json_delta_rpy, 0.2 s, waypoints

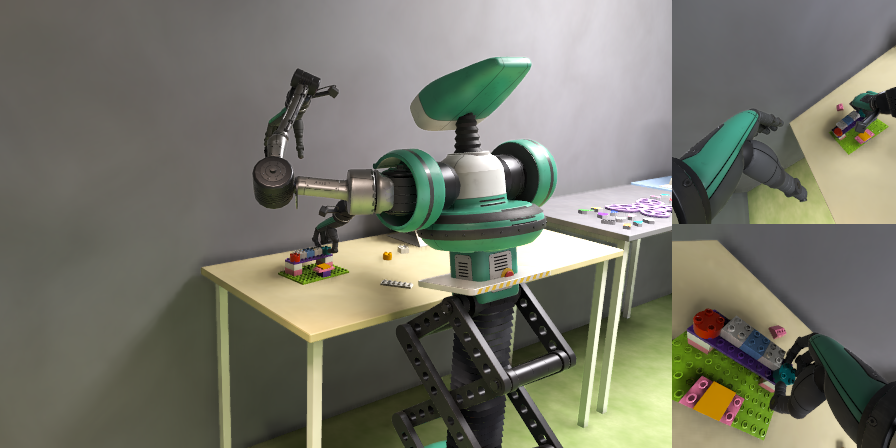R 620 45 803, 0 -1 -100, 99 12 0, 16, tips 18 25 107, 19 67 108, 6 45 62, -10 43 56, -22 42 51. L 487 262 1165, 0 0 -100, -100 0 0, 96, tips 15 12 123, 21 -106 124, 4 -106 125, -13 -107 122, -28 -104 102. Base. Camera -1095 1209 1428, 79 -56 -25, -57 -82 2

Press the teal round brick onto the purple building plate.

{"right": {"position": {"x": -0.2, "y": -0.1, "z": -14.4}, "rotation": {"roll": -0.2, "pitch": 0.3, "yaw": 0.1}, "grip": 0.01, "thumb": {"thumb_x": -0.6, "thumb_y": 11.6, "thumb_z": -4.1}, "index": {"index_x": 1.7, "index_y": -14.0, "index_z": -6.7}, "middle": {"middle_x": 0.0, "middle_y": 0.1, "middle_z": 0.0}, "ring": {"ring_x": -0.2, "ring_y": 0.3, "ring_z": -0.2}, "little": {"little_x": 0.6, "little_y": -0.9, "little_z": 0.7}}, "left": {"position": {"x": 1.3, "y": 0.3, "z": -0.7}, "rotation": {"roll": 0.0, "pitch": 0.1, "yaw": 0.0}}, "base": {"forward": 0.1, "left": 0.0, "turn_left": 0.0}}
